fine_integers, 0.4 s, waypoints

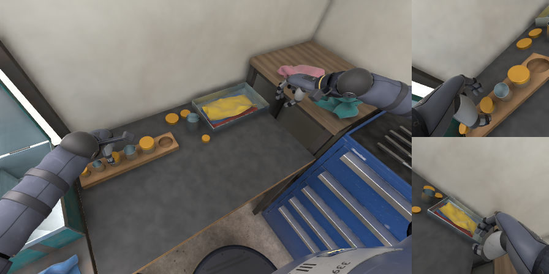R 559 -252 213, 21 4 -98, 96 19 21, 23, tips 15 28 125, 24 66 126, 6 65 125, -10 40 66, -21 39 60. L 590 355 91, 2 -2 -100, -100 -3 -2, 52, tips 15 -13 125, 24 -80 125, 7 -80 126, -10 -40 66, -21 -39 59. Base. Camera 170 213 665, 55 -26 -80, -33 -94 8
55950,-25197,21348,19023,23171,2464,2251,1502,2789,12454,2403,6581,12580,625,6499,12512,-1022,4032,6602,-2112,3865,5976,58989,35452,9121,-22477,21888,-416,5222,1504,-1290,12466,2390,-8001,12535,652,-8024,12551,-993,-4025,6567,-2115,-3898,5941,0,0,0

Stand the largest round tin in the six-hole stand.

55931,-25221,21359,19023,23169,2468,2361,1456,2737,12415,2403,6575,12581,627,6494,12515,-1027,4038,6593,-2080,3856,5984,63272,21069,10785,-22921,21516,-1,6814,1504,-490,12466,2390,-8801,12535,652,-8824,12551,-1001,-4104,6496,-2159,-3900,5952,0,1,-1
